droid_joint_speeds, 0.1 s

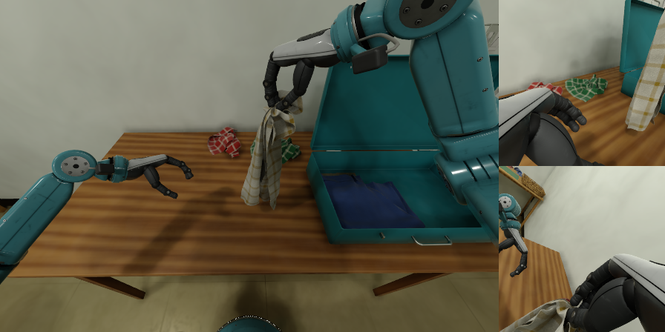R joints 84 28 -39 111 72 -87 19, 495 -55 418, 16 20 -97, 61 75 26, 0, tips 15 37 123, 21 54 124, 4 51 125. L joints 28 48 -15 109 86 -64 21, 472 196 185, -21 -66 -72, -95 31 0, 59, tips 15 -10 124, 21 -84 125, 4 -84 125. Torso joints 285. Base. Head 0 46. Camera 157 0 582, 70 0 -72, 0 -100 0

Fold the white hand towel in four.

[0.15, -0.07, 0.02, -0.11, 0.06, -0.08, 0.01, 1.00, 0.000, 0.000, 0.000, 0.000, 0.000, 0.000, 0.000, 0.000, 0.000, -0.15, -0.33, 0.06, -0.38, 0.40, 0.15, -0.26, 0.38, 0.000, 0.000, 0.000, 0.000, 0.000, 0.000, 0.000, 0.000, 0.000, 0.000, 0.000, 0.000, 0.00, 0.00, 0.00]
